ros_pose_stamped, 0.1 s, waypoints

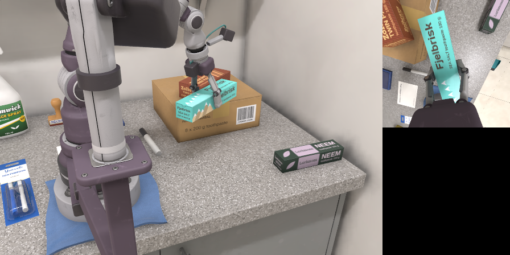R 264 43 163, 26 15 -95, 52 -85 1, 43. Camera -26 -608 471, 32 82 -47, 93 -37 -1
pose: {position: {x: 0.2642, y: 0.0433, z: 0.1630}, orientation: {x: -0.951, y: -0.269, z: -0.146, w: 0.038}}
gripper: {position: 0.0433}

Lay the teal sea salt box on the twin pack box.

pose: {position: {x: 0.2982, y: 0.1289, z: 0.1917}, orientation: {x: -0.954, y: -0.255, z: -0.150, w: 0.040}}
gripper: {position: 0.0305}
